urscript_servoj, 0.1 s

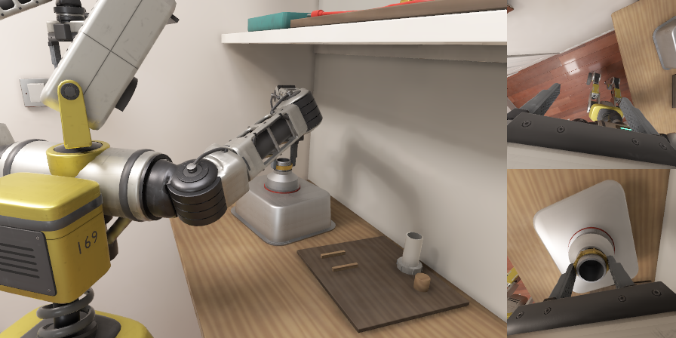R joints 113 29 -120 54 -63 88 161, 579 -271 1040, 0 0 -100, 62 -78 0, 56. L joints -13 146 50 82 146 -113 37, 333 228 1318, 0 0 -100, 0 -100 0, 110. Torso joints 398. Base. Camera -468 -459 1388, 91 25 -33, 26 -96 1
servoj([1.9798, 0.5010, -2.0985, 0.9441, -1.0962, 1.5347, 2.8108]) # right
rq_move(124) # right
servoj([-0.2196, 2.5567, 0.8710, 1.4228, 2.5495, -1.9688, 0.6407]) # left
rq_move(0) # left
set_torso([0.398])
set_base([0.000, 0.000, 0.0000])

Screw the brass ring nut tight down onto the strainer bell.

servoj([1.9796, 0.5009, -2.1014, 0.9452, -1.0945, 1.5320, 2.8452]) # right
rq_move(138) # right
servoj([-0.2202, 2.5574, 0.8712, 1.4218, 2.5496, -1.9690, 0.6404]) # left
set_base([0.000, 0.000, 0.0002])
